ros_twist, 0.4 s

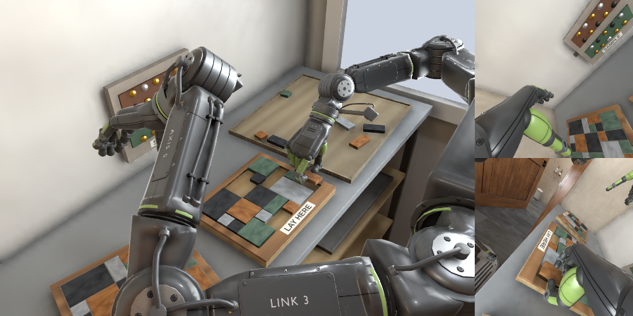R 381 -95 41, -1 13 -99, 7 99 13, 14, tips 18 26 107, 17 66 108, 7 45 63, -10 43 56, -22 42 51. L 514 259 274, 14 30 -94, -99 0 -15, 96, tips 15 12 123, 21 -106 124, 4 -106 125, -13 -107 122, -28 -104 102. Base. Camera 45 570 701, 50 -60 -63, -80 -60 -5

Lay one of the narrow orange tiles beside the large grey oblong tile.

right_twist: {linear: {x: 0.003, y: 0.008, z: -0.006}, angular: {x: 0.01, y: 0.00, z: 0.05}}
right_gripper: {position: 0.000}
right_thumb: {thumb_x: 0.000, thumb_y: 0.000, thumb_z: 0.000}
right_index: {index_x: 0.000, index_y: 0.000, index_z: 0.000}
right_middle: {middle_x: 0.000, middle_y: 0.000, middle_z: 0.000}
right_ring: {ring_x: 0.000, ring_y: 0.000, ring_z: 0.000}
right_little: {little_x: 0.000, little_y: 0.000, little_z: 0.000}
left_twist: {linear: {x: -0.001, y: -0.001, z: 0.001}, angular: {x: 0.00, y: 0.00, z: 0.00}}
left_gripper: {position: 0.096}
left_thumb: {thumb_x: 0.000, thumb_y: 0.000, thumb_z: 0.000}
left_index: {index_x: 0.000, index_y: 0.000, index_z: 0.000}
left_middle: {middle_x: 0.000, middle_y: 0.000, middle_z: 0.000}
left_ring: {ring_x: 0.000, ring_y: 0.000, ring_z: 0.000}
left_little: {little_x: 0.000, little_y: 0.000, little_z: 0.000}
cmd_vel: {linear: {x: 0.000, y: 0.000}, angular: {z: 0.000}}
